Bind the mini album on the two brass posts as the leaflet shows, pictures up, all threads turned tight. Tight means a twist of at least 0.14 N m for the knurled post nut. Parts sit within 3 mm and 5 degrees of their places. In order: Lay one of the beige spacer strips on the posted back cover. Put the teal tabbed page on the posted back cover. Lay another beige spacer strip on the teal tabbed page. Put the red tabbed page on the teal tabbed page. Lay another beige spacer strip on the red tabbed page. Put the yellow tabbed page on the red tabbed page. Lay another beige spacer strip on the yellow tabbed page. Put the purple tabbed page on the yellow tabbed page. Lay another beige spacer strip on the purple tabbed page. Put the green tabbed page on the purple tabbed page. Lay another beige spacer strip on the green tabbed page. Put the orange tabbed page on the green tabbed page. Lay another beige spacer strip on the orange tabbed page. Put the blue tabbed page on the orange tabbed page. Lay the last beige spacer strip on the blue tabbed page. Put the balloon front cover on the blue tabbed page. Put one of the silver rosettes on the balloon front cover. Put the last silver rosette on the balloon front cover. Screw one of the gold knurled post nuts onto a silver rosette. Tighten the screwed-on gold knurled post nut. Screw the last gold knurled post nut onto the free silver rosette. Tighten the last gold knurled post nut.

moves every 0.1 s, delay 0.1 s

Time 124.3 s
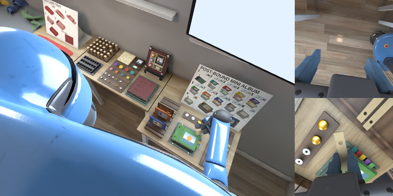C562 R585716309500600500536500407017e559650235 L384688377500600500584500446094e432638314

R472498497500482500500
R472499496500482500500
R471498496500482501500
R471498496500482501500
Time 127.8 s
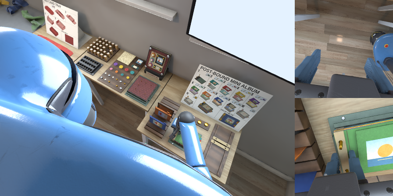C562 R547724311500600500585500447023e551651232 L384688377500600500584500446094e432638313

R500485500
R499473501501497500500
R498463502501494500500
R495462505502489500500
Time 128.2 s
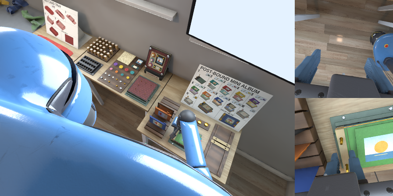C562 R547718311500600501586501449023e551651231 L384688377500600500584500446094e432638313

R493466508502484501500
R492467509503483501500
R492468510503483501500
R492470510503482501500
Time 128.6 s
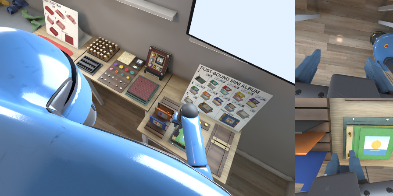C562 R544702314498600505595503468023e551651232 L384688377500600500584500446094e432638314

R492472509503482501500
R492477508503483500500
R491481509503483500500
R491485509503483501500
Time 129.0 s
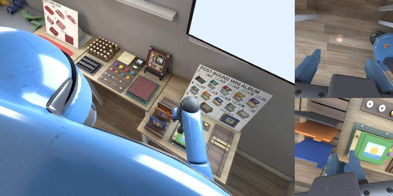C562 R541691318496600508599505491023e550650236 L384688377500600500584500446094e432638313

R492489509503483501500
R492490509504482501500
R492489509504482501500
R492489509503483501500
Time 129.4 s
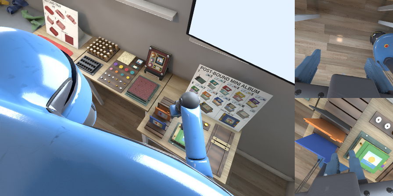C562 R537684322492599512597506522023e550649239 L384688377500600500584500446094e432638313

R491490509503483501500
R491492508503483501500
R492494508503483501500
R492498508504483501500
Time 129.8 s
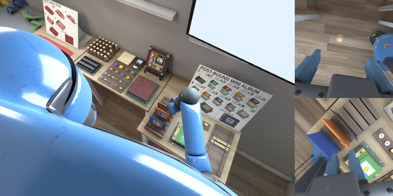C562 R533680326487598514588505547023e549648243 L384688377500600500584500446094e432638314

R492504508504483501500
R491510508503483501500
R491514508503483501500
R492515508503483500500
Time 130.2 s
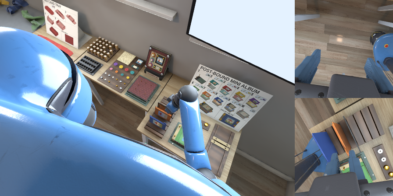C562 R529681330482597515572503569023e549647246 L384688377500600500584500446094e432638314

R493514507503485500500
R494510505503489501500
R497506503502493501500
hold
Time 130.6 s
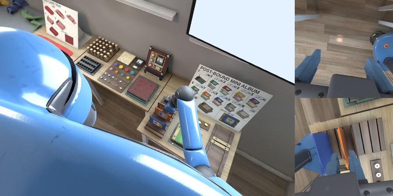C562 R526687333478596514555500583023e548647247 L384688377500600500584500446094e432638313

R500500500
hold
hold
R498506501
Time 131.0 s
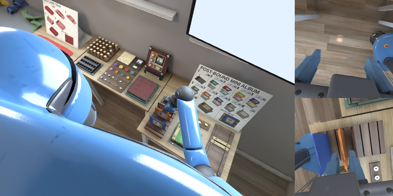C562 R526688334477596514553500585023e548647247 L384688377500600500584500446094e432638314

R497513502
R496520502
R495523503
R495520503
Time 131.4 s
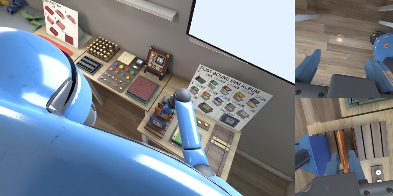C562 R524695335477596514553500585023e548647247 L384688377500600500584500446094e432638314

R496515502
R498508501
hold
hold
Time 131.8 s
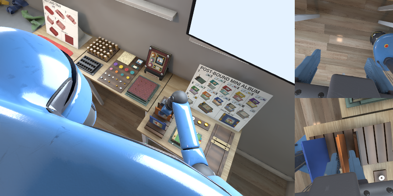C562 R523700335477596514553500585023e548646248 L384688377500600500584500446094e432638313

R500500499500500500477
hold
hold
hold
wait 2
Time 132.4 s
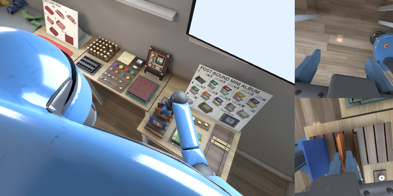C562 R523700335477596514553500585006e548646248 L384688377500600500584500446094e432638313

hold
hold
R501498500
R501492500
R500484500
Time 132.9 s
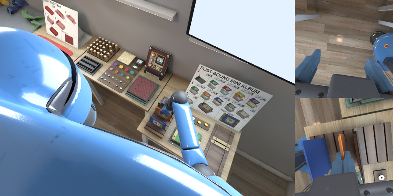C562 R523700335477596514553500585005e548646248 L384688377500600500584500446094e432638313

R501472499
R505464497
R519468489
R533477480
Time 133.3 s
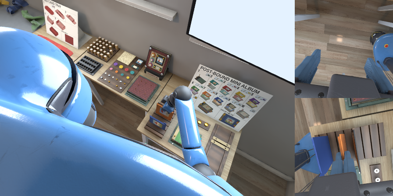C562 R525687334477596515553500585005e548646248 L384688377500600500584500446094e432638313

R541484474
R544487472
R545488472
R542490473499501501500
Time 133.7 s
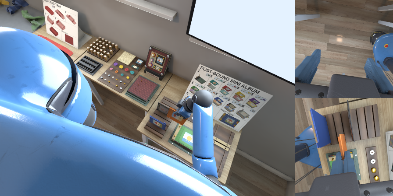C562 R543680323477596515553500585005e552649240 L384688377500600500584500446094e432638314

R533496477498505505500
R523503481497508510500
R515507486497510513500
R510509489496511514500
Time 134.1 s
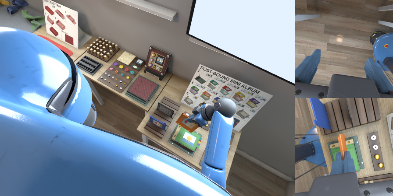C562 R556679313468594514560508580005e556651233 L384688377500600500584500446094e432638314

R507510491496511514500
R507510491497512514500
R507509492497512514500
R507508492497511514500
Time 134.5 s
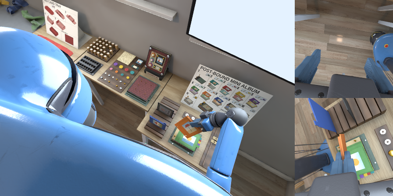C562 R559683309451585517569527567005e557651228 L384688377500600500584500446094e432638313

R507508492496511514500
R507509492496511514500
R508509492497511514500
R508508492497512513500
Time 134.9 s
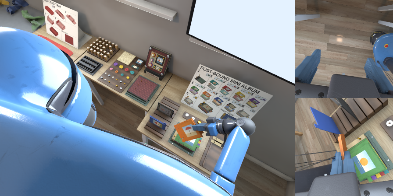C562 R562687306436574522571546553005e558652226 L384688377500600500584500446094e432638314

R508508492497512513500
R507508492497511514500
R508508493497511514500
R509508493496511514500
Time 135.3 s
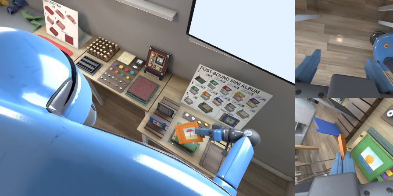C562 R566691303427560532568563538005e558652223 L384688377500600500584500446094e432638314

R509508493496511514500
R509508493497511514500
R509508492497511514500
R509508492496511514500
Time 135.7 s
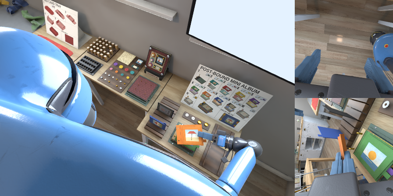C562 R570694299421545542557578524005e558652222 L384688377500600500584500446094e432638313

R509508493496511514500
R509508494497511514500
R510508494497511513500
R510508493496512513500
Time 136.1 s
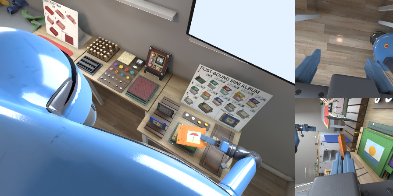C562 R574698296421530554542590510005e559652222 L384688377500600500584500446094e432638314

R510508492496512514500
R510508492497511514500
R510508493497511514500
R509509495497510513500
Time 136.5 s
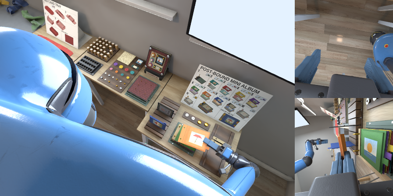C562 R579702293427517566522597500005e561652221 L384688377500600500584500446094e432638314

R505514498498508510500
R499519501498505506500
R495518503
R495515503499501500500
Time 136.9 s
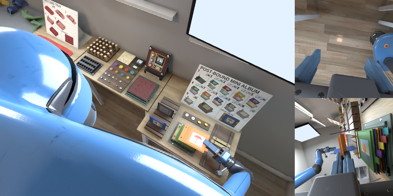C562 R580709293432510573509599495005e564651222 L384688377500600500584500446094e432638314

R496509502
R498502501500500500500
R500499500
hold
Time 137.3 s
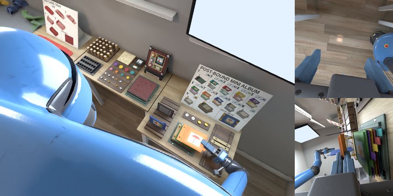C562 R578712293433510573509599495005e566651224 L384688377500600500584500446094e432638314

R499500500
R495501503
R490501505
R488501506500500501500
R488501506
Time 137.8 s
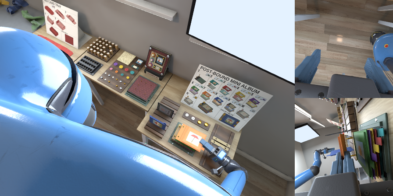C562 R577712294433510573509599495005e565651224 L384688377500600500584500446094e432638314

R492504504
R498507501
R501507500500501498500
R500507500498500497500
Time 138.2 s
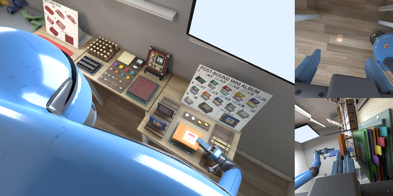C562 R573714297433509573508600495005e566651225 L384688377500600500584500446094e432638314

R499506500497500496500
R499505500497500495500
hold
hold
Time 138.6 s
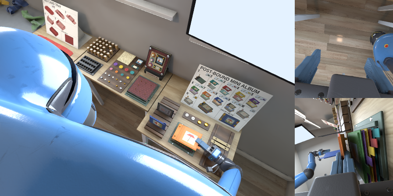C562 R573717297434516573514599491005e563651223 L384688377500600500584500446094e432638313

hold
R500500500500500500525
hold
hold
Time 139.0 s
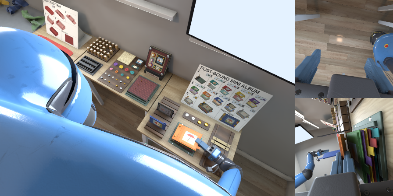C562 R573717297434516573515599491005e563651223 L384688377500600500584500446094e432638313

hold
hold
hold
R501500499
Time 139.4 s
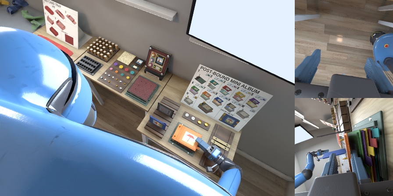C562 R573717297434517573515599491030e563651223 L384688377500600500584500446094e432638314

R505499495
R510497489
R516496483
R519496481498501500500
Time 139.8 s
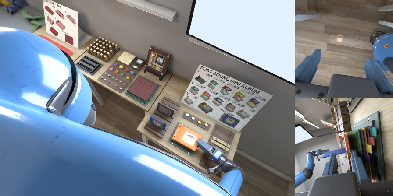C562 R575716294434516573515599491030e564651223 L384688377500600500584500446094e432638313

R518498488494504499500
R514501497489508499500
R511503502486510499500
R510503503486511499500
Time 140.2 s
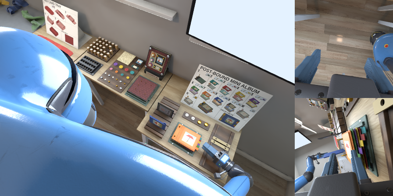C562 R582716289439524575514597481030e561652220 L384688377500600500584500446094e431638314

R511504503486511499500
R512504503485511499500
R512504503485511499500
R512503502486511499500
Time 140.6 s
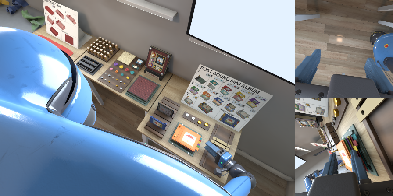C562 R588718290452542577511590457030e553652217 L384688377500600500584500446094e432638314

R511503502486511499500
R511504502485511499500
R511504501485511499500
R511503501486511499500
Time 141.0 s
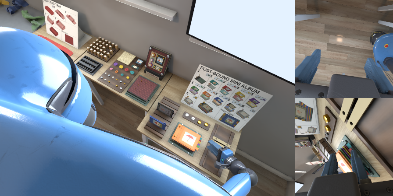C562 R593719291465560572503578437030e548652214 L384688377500600500584500446094e432638314

R511503501486511499500
R511503501485511499500
R511503501485511499500
R511503500486510499500
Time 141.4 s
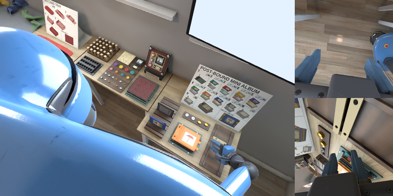C562 R598721292478576562492562422030e547652213 L384688377500600500584500446094e432638314

R511503500486510499500
R511502500485511499500
R511502500485511498500
R511502499485511498500
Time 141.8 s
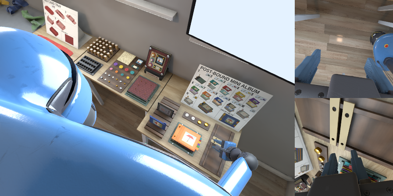C562 R602722292488588546479543412030e550652215 L384688377500600500584500446094e432638314

R510502499485511499500
R510502500485511499500
R510502500486511499500
R510501499486511499500
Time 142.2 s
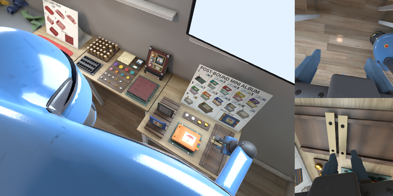C562 R607723292496597526464523409030e555652220 L384688377500600500584500446094e432638314

R510500498486510499500
R508500499487509500500
R506500499490507500500
R504500500494504499500
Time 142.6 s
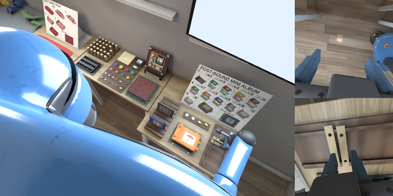C562 R611724291500600506450505413030e561651227 L384688377500600500584500446094e432638314

R502500500497502500500
hold
R500500499500500500500
hold
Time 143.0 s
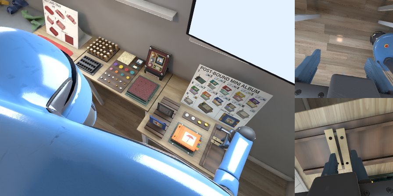C562 R612724291500600500447500415030e563650230 L384688377500600500584500446094e432638313

R500500500500500500496
R503500504
R507500508
R509500510501499500500
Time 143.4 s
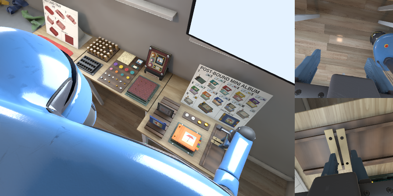C562 R613724292500600500447500415029e564650231 L384688377500600500584500446094e432638314

R508500510
R505500506
R502499502
hold
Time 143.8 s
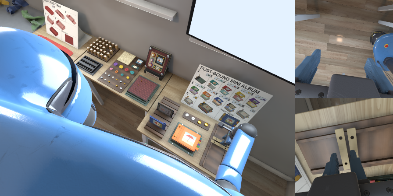C562 R616724296500600500448500415026e567649234 L384688377500600500584500446094e432638313

hold
R502504503
R504508507
R505510509499501500500
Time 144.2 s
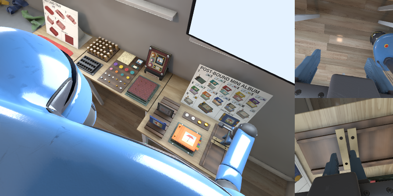C562 R617725296500600500447500415026e568649235 L384688377500600500584500446094e432638314

R505511508
R503509505
R501507502
R502503503
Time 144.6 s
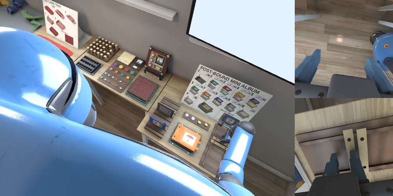C562 R618729299500600499447499415026e571647239 L384688377500600500584500446094e432638313

R503501505
R504501506
R504500506
R503497504
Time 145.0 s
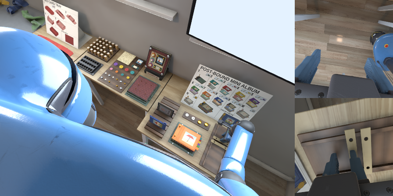C562 R620730301500600499447499415026e573646242 L384688377500600500584500446094e432638314

R501493500
R496491494
R493490490
R493492489
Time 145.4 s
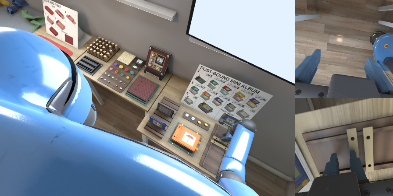C562 R619727301500600500447500415026e571646241 L384688377500600500584500446094e431638313

R495495492
R498499496
R500500499
hold
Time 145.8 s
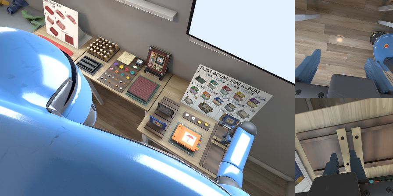C562 R618725298500600500447500415026e569648237 L384688377500600500584500446094e432638314

hold
R495498493
R490497486
R488497484
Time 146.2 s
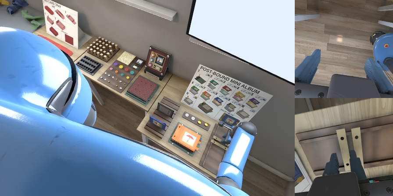C562 R617725297500600500447500415026e568649236 L384688377500600500584500446094e432638313

R489497486501500500500
R493498491
hold
hold
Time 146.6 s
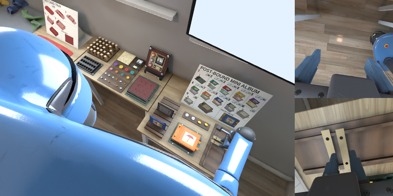C562 R612724291500600501447501415026e563651230 L384688377500600500584500446094e432638314

hold
hold
R498504496
R495508492
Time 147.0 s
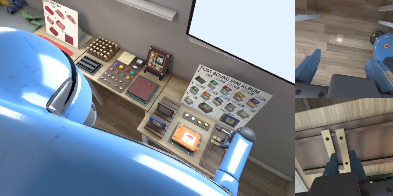C562 R612724291500600500447500415026e563651229 L384688377500600500584500446094e432638313

R494510491
R495511492
R497510495499499501500
R499507498
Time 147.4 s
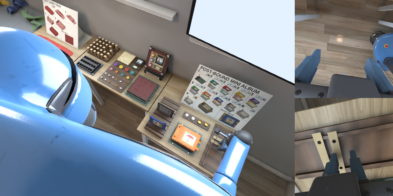C562 R610728288500600500447500415026e561651227 L384688377500600500584500446094e432638314

R500503499500500500500
R498501497
R498501496
R498500496
